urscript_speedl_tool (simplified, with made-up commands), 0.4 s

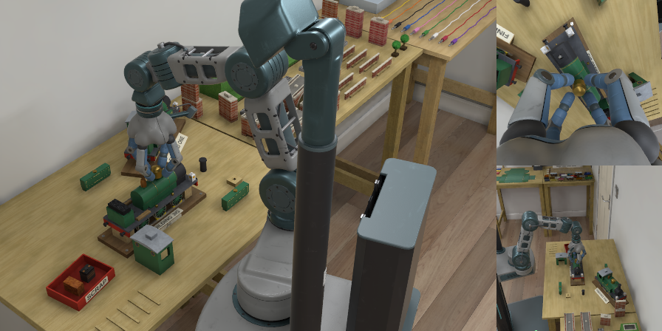R -227 980 1286, 0 100 0, -39 -1 -92, 32, tips 0 -26 158, 25 0 157, 0 26 157, -26 0 157. Base. Camera 1121, 0 60 80, 100 1 0

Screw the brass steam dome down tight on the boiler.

speedl(in_tool([0.001, 0.000, 0.000, 0.00, 0.01, -2.12]), a=5)
rq_move(204)
set_thumb([0.000, 0.000, 0.000])
set_index([0.000, 0.000, 0.000])
set_middle([0.000, 0.000, 0.000])
set_ring([0.000, 0.000, 0.000])
set_base([0.000, 0.000, 0.000])
